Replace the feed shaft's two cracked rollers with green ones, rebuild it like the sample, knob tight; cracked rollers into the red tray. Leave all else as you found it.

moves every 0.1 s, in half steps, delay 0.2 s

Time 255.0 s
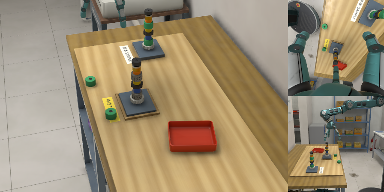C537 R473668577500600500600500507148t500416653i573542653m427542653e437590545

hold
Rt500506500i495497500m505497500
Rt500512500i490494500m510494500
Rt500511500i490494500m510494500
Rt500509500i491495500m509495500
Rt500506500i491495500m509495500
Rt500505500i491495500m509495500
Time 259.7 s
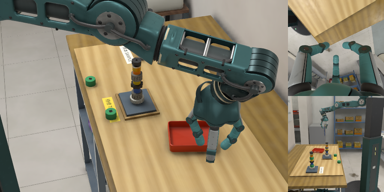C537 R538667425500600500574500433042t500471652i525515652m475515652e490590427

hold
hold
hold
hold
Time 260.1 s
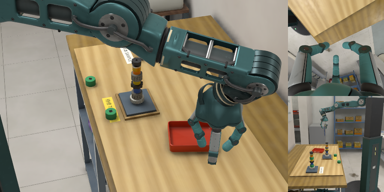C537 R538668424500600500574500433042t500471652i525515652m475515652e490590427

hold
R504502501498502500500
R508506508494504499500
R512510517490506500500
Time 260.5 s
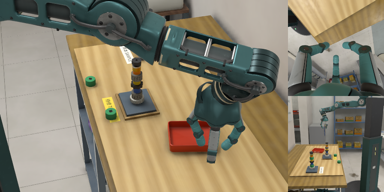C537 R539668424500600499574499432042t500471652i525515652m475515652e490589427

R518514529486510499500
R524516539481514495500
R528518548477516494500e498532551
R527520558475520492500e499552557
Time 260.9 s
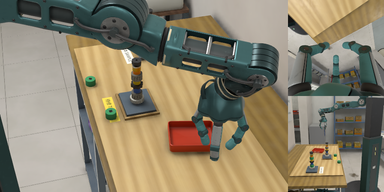C537 R542671430501599488568491428042t500471652i525515652m475515652e491594434

R524522570476524490500e489552561
R521518583477528486500
R512518595479532485500
R501516607482536481500
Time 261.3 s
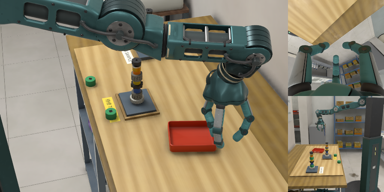C537 R548675447505594467550470419042t500471652i525515652m475515652e489605447

R490516617486538480500
R476516628493540480500
R462514633499542479500
R447514633505544481500
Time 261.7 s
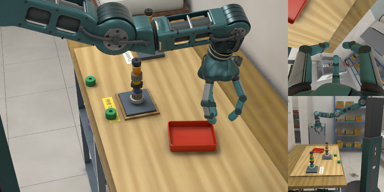C537 R546678470507590458524458413042t500471652i525515652m475515652e482619464

R435512635510542482500
R425510632516540483500
R418508626522538487500
R414504619525536492500
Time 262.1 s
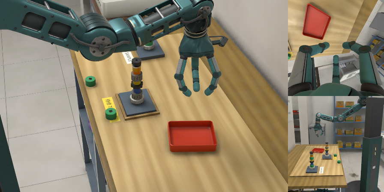C537 R533681500506592462489463408042t500471652i525515652m475515652e469632477

R412502609526532494500
R413500596527528498500
R416496585527524500500
R423494572526520502500
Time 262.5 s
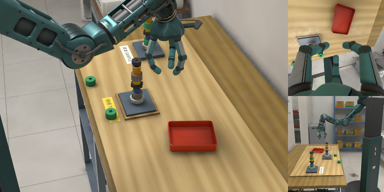C537 R514682525504598479465482408042t500471652i525515652m475515652e455642483

R434494560522516503500
R446494547518514504500
R459496533514510503500
R474496521510506502500
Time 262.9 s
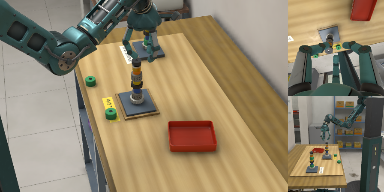C537 R499680540501600495453496412042t500471652i525515652m475515652e446647484

R487498509
hold
hold
hold
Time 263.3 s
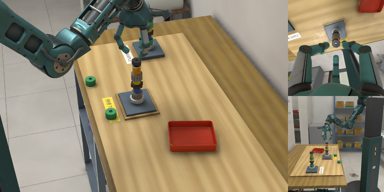C537 R495680543500600500451500413042t500471652i525515652m475515652e444648484

hold
R500510498500502500500
R500522498500506498500
R500534500500506498500
R498538500502506500500
R498534500
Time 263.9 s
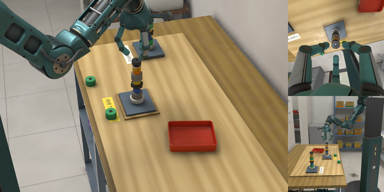C537 R495683542500600500448500414042t500471652i525515652m475515652e443650483

R500524500
R500512500
hold
hold
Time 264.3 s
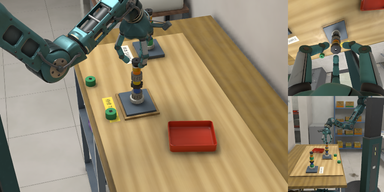C537 R495690543500600501446501416042t500471652i525515652m475515652e441651482

Rt500502500i498499500m502499500
Rt500504500i496498500m504498500
Rt500504500
Rt500504500i496498500m504498500
Rt500504500i496498500m504498500
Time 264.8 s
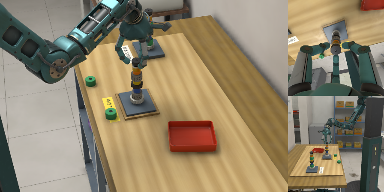C537 R495690543500600501447501416035t500474652i523513652m478513652e441651482

Rt500504500i496498500m504498500
Rt500499500i496498500m504498500
Rt500499500i499499500m501499500
Rt500513495i486492493m515492493
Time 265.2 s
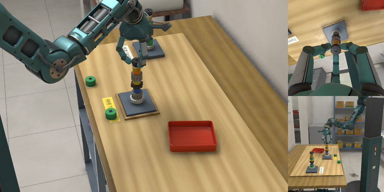C537 R495690542500600501446501416028t500476652i519511653m481511653e441651482

Rt500525487i471483480m529483480
Rt500533480i462478468m538478468
Rt500531481i463479470
hold
Ri465480471
hold
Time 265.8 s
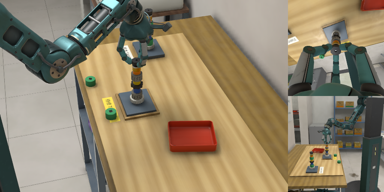C537 R495690542500600501446500416023t500479651i516510651m482510652e441651482

R498498500500496500500
R498498500500480500500
R498498500500462500500
R498498500500454498500
R498498500500454498500
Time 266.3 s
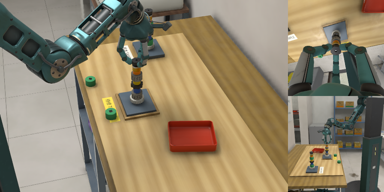C537 R495690543500600500459500409023t500479651i517510651m482510652e443650482

R498498500500454500500
R498498500500448500500
R498498500500430500500
R499498498498412500500
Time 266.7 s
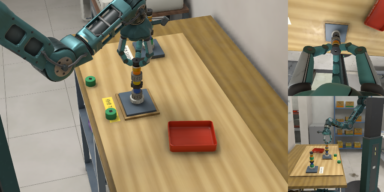C537 R495690543500600500494500400023t500480651i517510651m482510652e446648482

R499498498500404500500i464481471m537479469
R499498498500402500500i464481471
R499498498500400500500i464481471
R499498498500408500500t500523488i471485480m530483479
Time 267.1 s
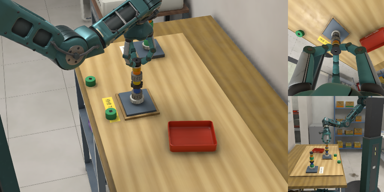C537 R495690543501600500560500420023t500480651i517510651m482510652e455640486

R499498498500442500500t500508497i489494495m511494495
Rt500499500i500500501m500500501
R499498498500496500500t500499500i501500500m499500500
Rt500499499i501501499m499501499
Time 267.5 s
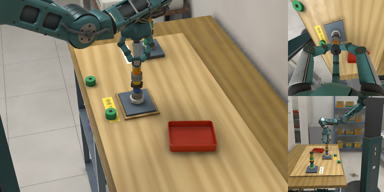C537 R495690543500600501589500454026t500478652i518510652m481511652e460631491

Rt500499499m499501499
hold
R502500500500508500500
R502500499500548500500
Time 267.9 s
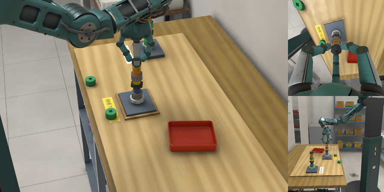C537 R495690543500600500589500455030t500476651i520512652m480512652e460631492

R500500498500588500500
R497500497500606500500
R498498500500608500500
R498500500500608500500
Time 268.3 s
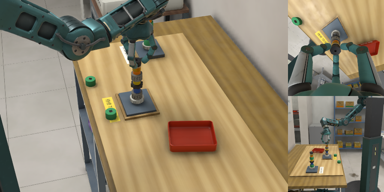C537 R495690542500600500543500409030t500476651i519511651m480512652e454641486

R500500500500608500500t500497502i502501501m501500501
R498500501500608500500t500498501i500500501m501499500
R498500501500594498500t500503500i495497499m505497498
R498500501500518498500t500507497i490494496m510494495
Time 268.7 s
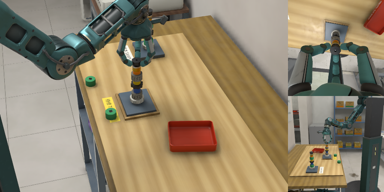C537 R495690542500600500472500404032t500474652i520512652m479512652e444649482

R498500500500436500500t500508497i490494495m510494495
R500500500500398500500t500505498i492496496m507496497
R502500500500390500500t500503499i494496497m505497498
R500498500500390500500t500504499i493496497m506496498
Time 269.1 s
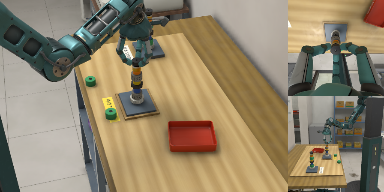C537 R495690542501600500498500400026t500477651i518510651m482510651e446648482

R500498500500392500500t500505498i492495496m508496496
R500500500500392502500t500506498i491495496m508495496
R500500500500398502500t500504498i493496497m506497497
R500498500500436500500t500501499i498499499m502499499
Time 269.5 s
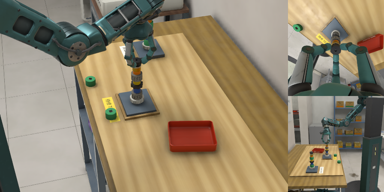C537 R495690542501600500572500431026t500477651i518510651m482510651e457637488

R498498500500486500500t500499500i501500500m499500500
R498498500500542500500t500499500i501501500m499501500
R500500500500586500500t500499500
R500500498500606500500
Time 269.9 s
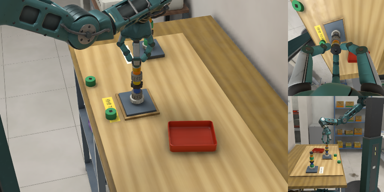C537 R495690543500600500581500442029t500476651i520511652m481511651e458634490

R499500498500610500500t500501500
R498500501502610500500
R500500502502608500500t500497501i499500501m500500501
R498500500500608500500t500499501i499499500
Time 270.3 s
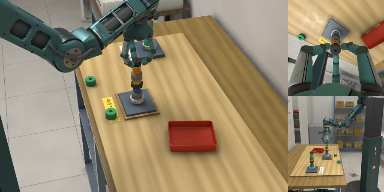C537 R495690542500600500513500401030t500475651i520511652m480511651e449646483

R498500500500594500500t500502499i495497498m505497498
R498500501500516498500t500507498i491495496m509495496
R500500502500434498500t500508497i490495495m510494495
R502500500500398500500t500505499i492496497m507496497
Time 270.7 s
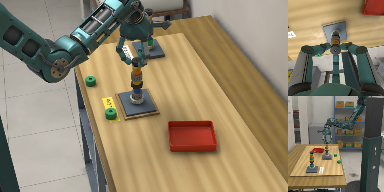C537 R495690542500600500461500408027t500476651i518510651m482511651e443650482

R502500500500392500500i491495496m507496497
R502500500500390500500t500505498m508495496
R500500500500390502500i491495496
R500500500500390502500
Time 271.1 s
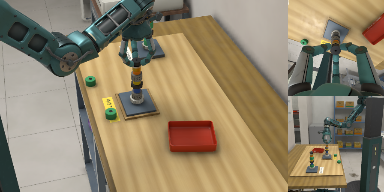C537 R495690542501600500538500407026t500477651i518510651m482510651e451644484

R500498500500398502500t500504499i493496497m506497498
R498498501500436502500t500501500i497499499m502499499
R498498501500484500500t500499500i501500500m499500500
R498500500500542500500t500499500
